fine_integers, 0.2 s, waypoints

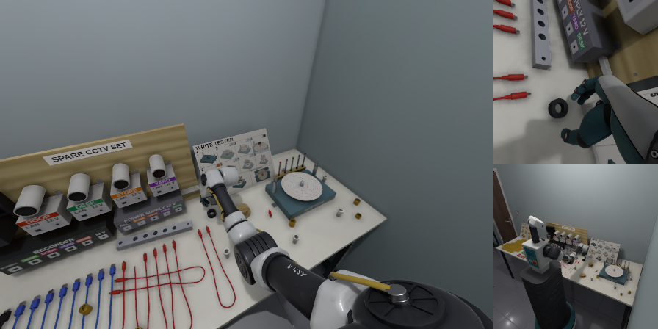R 620 -147 73, 2 -14 -99, 69 72 -9, 53, tips 15 13 124, 24 81 125, 6 81 125, -10 40 66, -21 39 60. Base. Camera 72 -41 738, 70 -36 -62, -45 -89 0
61958,-14709,7320,11441,28490,-1890,5290,1500,1275,12433,2384,8065,12528,627,8065,12539,-980,4001,6623,-2148,3883,5973,0,0,0

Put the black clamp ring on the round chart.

62530,-13637,4915,12935,28563,-518,5249,1506,1282,12435,2381,8069,12525,623,8069,12535,-991,3995,6549,-2126,3877,5978,-22,-20,0
